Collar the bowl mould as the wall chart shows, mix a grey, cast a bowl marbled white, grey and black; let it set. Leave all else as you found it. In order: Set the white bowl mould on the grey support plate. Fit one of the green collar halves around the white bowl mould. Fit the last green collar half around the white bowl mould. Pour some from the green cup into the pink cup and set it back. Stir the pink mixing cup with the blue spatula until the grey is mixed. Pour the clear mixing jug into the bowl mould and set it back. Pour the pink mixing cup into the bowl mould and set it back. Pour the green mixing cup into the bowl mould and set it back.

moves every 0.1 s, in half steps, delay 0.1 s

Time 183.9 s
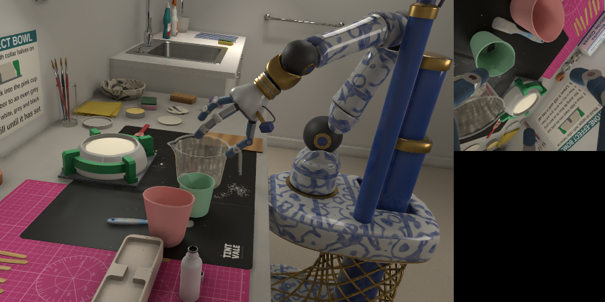C524 R499580452433575498426433498110t500437646i555532647m446531646e608518497

hold
hold
hold
hold
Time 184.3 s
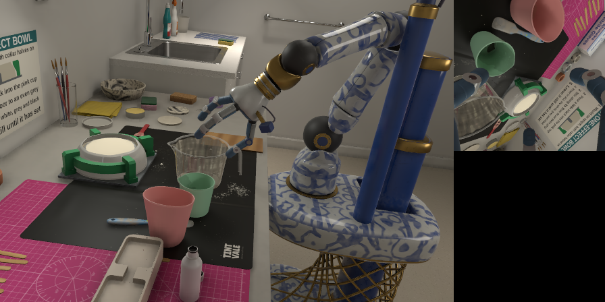C524 R499580452433575498426433498110t500437646i555532647m446531646e608518497

hold
hold
hold
hold
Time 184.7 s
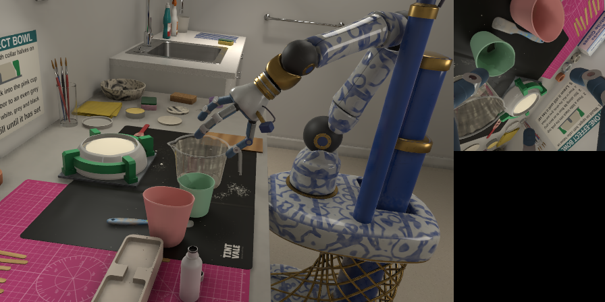C524 R499580452433575498426433498110t500437646i555532647m446531646e608518497

hold
hold
hold
hold
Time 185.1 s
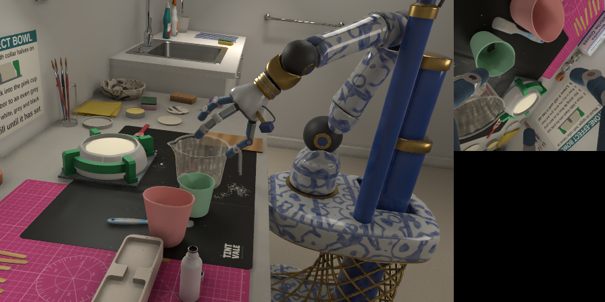C524 R499580452433575498426433498110t500437646i555532647m446531646e608518497

hold
hold
hold
hold
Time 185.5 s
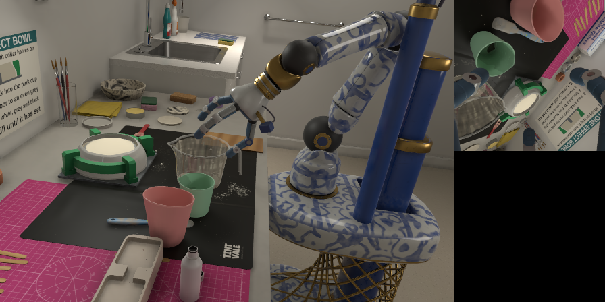C524 R499580452433575498426433498110t500437646i555532647m446531646e608518497

hold
hold
hold
hold
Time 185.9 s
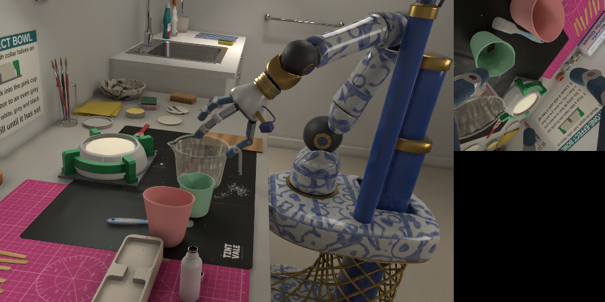C524 R499580452433575498426433498110t500437646i555532647m446531646e608518497

hold
hold
hold
hold
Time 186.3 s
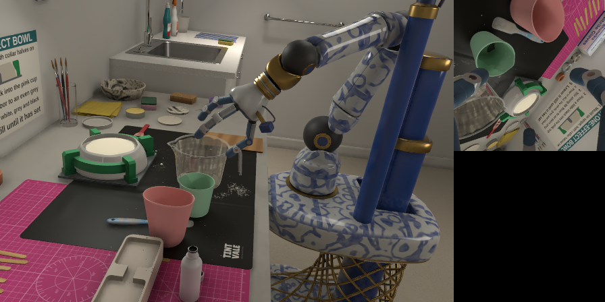C524 R499580452433575498426433498110t500437646i555532647m446531646e608518497

hold
hold
hold
hold
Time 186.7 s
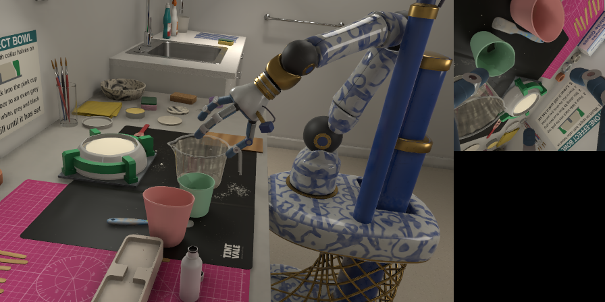C524 R499580452433575498426433498110t500437646i555532647m446531646e608518497

hold
hold
hold
hold
